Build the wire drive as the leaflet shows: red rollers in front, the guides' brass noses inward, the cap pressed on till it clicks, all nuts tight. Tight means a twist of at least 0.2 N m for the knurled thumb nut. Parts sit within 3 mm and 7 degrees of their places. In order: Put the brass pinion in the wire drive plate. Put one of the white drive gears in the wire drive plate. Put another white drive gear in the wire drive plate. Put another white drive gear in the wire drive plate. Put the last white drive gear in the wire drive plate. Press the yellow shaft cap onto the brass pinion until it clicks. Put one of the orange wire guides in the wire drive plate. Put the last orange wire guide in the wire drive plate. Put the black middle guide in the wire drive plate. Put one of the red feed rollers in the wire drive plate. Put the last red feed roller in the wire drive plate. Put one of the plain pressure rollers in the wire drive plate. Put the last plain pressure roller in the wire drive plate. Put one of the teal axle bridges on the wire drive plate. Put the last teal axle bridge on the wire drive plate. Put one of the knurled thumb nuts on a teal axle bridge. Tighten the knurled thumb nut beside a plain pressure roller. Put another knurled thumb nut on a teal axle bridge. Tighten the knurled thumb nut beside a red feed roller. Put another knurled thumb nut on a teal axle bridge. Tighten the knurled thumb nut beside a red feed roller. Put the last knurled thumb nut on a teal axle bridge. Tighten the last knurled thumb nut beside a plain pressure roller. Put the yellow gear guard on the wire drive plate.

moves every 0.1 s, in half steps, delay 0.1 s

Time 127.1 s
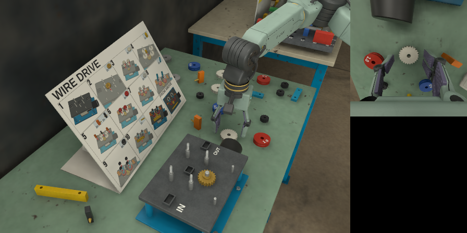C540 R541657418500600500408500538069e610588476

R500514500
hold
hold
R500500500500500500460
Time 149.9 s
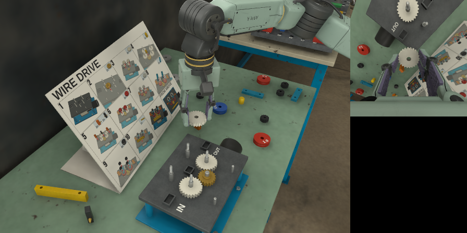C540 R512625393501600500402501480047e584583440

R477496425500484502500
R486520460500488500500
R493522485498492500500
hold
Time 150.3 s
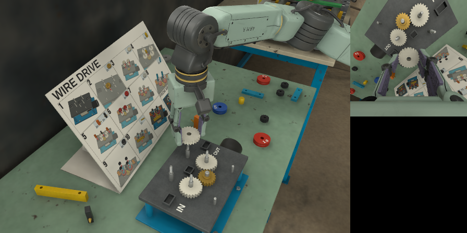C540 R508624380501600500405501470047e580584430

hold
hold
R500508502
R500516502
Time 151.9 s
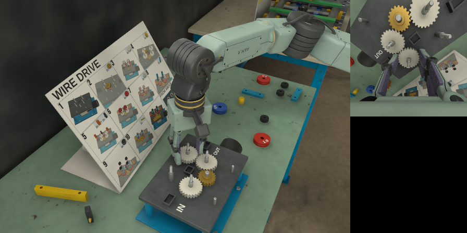C540 R508640380500600500405500469047e579591434

hold
hold
R500502500500500500510
R500502500500500500507
hold
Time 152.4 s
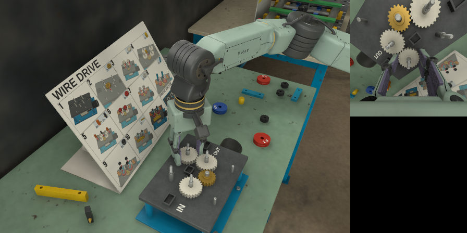C540 R508640380500600500405500469049e579591434

hold
hold
hold
R500474500
R502448502
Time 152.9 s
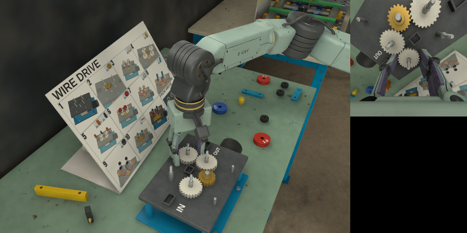C540 R508638380500600500405500469054e580590434

R511424506
R524416516
R554436536
R582470555
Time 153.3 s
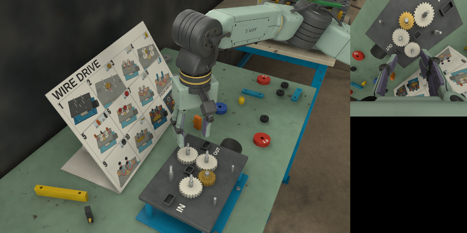C540 R512624382500600500405500469054e582584434

R595492567
R599502568
R594506561
R589506558502500498500
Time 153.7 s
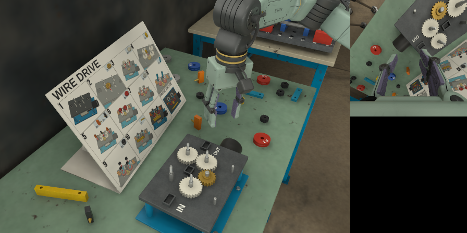C540 R535622397499600500405499469054e598580460

R568504544
R549504533
R524504516
R507502505
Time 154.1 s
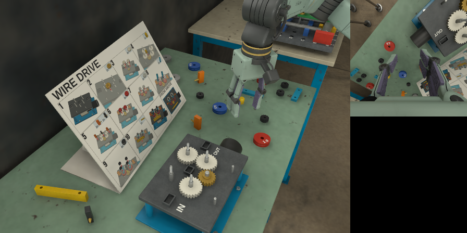C540 R545623404499600500405499469054e606580469

hold
R500500500
hold
B505504500
B514511500
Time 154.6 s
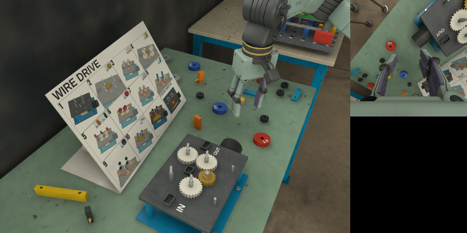C540 R545623404500600500405500469054e605580468

B525520500
B534527500
B541533500
B546537500
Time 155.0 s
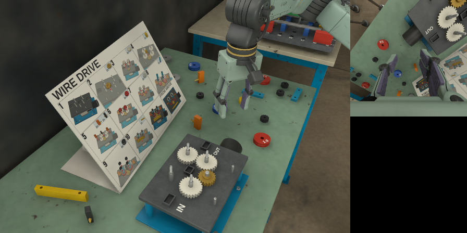C540 R531623402500600500405500469054e589580466

B548539501
B548539501
B546537500
B540533500
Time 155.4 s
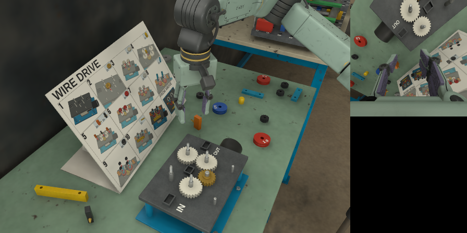C540 R508623398500600500405500468054e569580462

B534527500
B526520500
B517513500
B507506500
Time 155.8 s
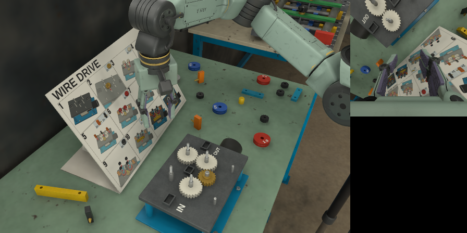C540 R488623395500600501405500468054e547580459

hold
hold
hold
hold
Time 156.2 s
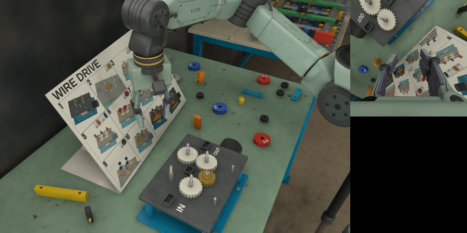C540 R487623395500600501405500468054e547580459

hold
hold
R509504525500506500515
R520508551500512500500
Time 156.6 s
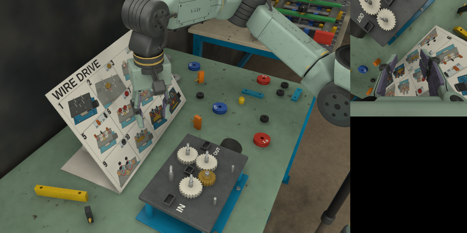C540 R487623396500600501405500470055e548580460

R532512579498518500500
R539514596498522500500
R542516610500526500500
R545516613500528498500
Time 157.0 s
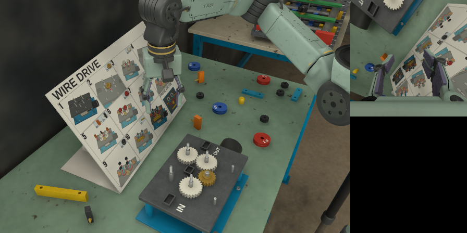C540 R494626413499600500402499483069e559582469

R545516615500528498500
R545516613502526498500
R545516611502526500500
R545518613502528500500
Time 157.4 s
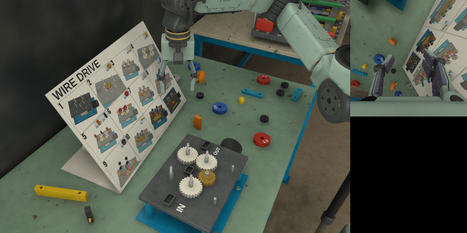C540 R505630440500600500400500505069e584587481

R545516615500528500500
R545518615500528498500
R543516612502526498500e576490503
R539518615502526500500e569480497
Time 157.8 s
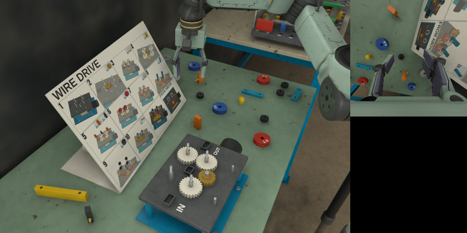C540 R514633465500600499403500526069e601590484

R527518617502530500500e546490497
R509520617500530500500
R478522614500524500500
R448522600502516500500
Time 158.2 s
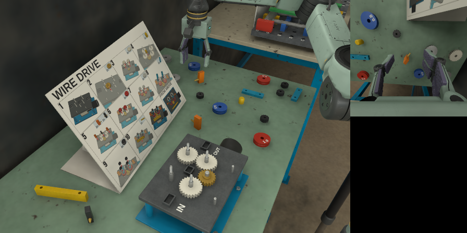C540 R517637489500600499410500545069e606590484

R417522584
R396520561
R383518550
R382520542
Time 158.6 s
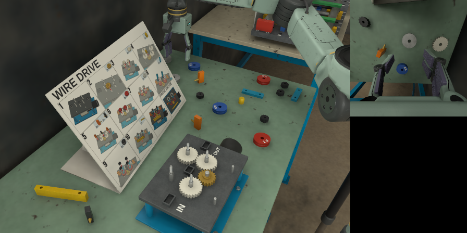C540 R497642505501600499412501548069e583593482

R394532533
R411546526
R442554516
R472550503
